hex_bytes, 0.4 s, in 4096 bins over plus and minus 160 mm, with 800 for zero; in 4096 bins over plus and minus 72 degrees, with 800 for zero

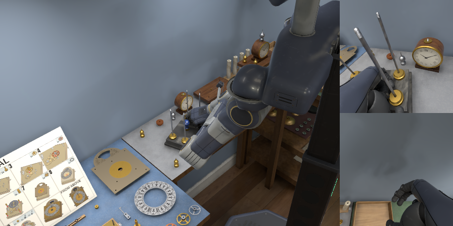R 467 676 1639, 0 100 0, -16 -1 99, 37, tips 15 21 124, 23 72 125, 6 73 125, -10 41 66, -22 39 59. L 64 1035 1189, 1 93 37, 100 2 -6, 25, tips 17 -19 107, 16 -74 108, 6 -44 68, -10 -41 60, -22 -40 55. Base. Camera 1889, -4 63 77, 100 7 0

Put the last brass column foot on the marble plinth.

8008008008008008009D680080080080080080080080080080080080080080080080F83D743800800800B547F480A7FB8008008008008188318017F5805804806813800800800
